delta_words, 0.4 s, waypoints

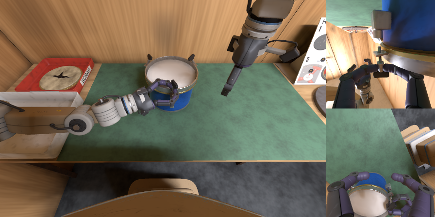R 190 267 279, 1 100 0, -53 1 -85, 46, tips 0 -32 130, 0 31 130. L 44 312 319, 91 -2 42, -42 -1 91, 7, tips 0 12 130, 0 -11 130. Base. Head 0 53. Camera 484, 0 80 59, 100 0 0

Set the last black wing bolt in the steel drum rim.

R right 0 close 1t500500500i500500500 L right 0 open 19t500511501i500488500 B500500500 E501500
